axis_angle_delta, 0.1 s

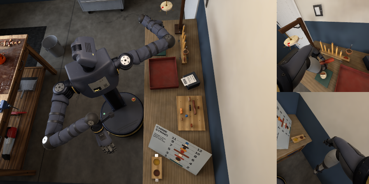R 497 -73 1263, 0 0 -100, 100 0 0, 96, tips 15 -12 123, 21 106 124, 4 106 125, -13 107 122, -28 104 102. L -179 631 1113, 41 14 -90, 31 -95 0, 4, tips 16 -32 124, 16 -59 126, 7 -44 66, -10 -42 59, -21 -41 54. Camera 783 125 2424, -39 7 -92, 43 90 -12

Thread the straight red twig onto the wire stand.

right position: 0.0 0.0 0.0; rotation: -0.51 -0.71 -0.48 0.1
left position: -3.7 0.1 -0.1; rotation: 0.16 0.91 0.39 0.4; gripper: 0.0; thumb: 0.1 -1.0 -0.2; index: 0.1 1.0 -0.3; middle: 0.0 0.0 -0.1; ring: -0.1 -0.1 -0.2; little: 0.0 -0.1 -0.2
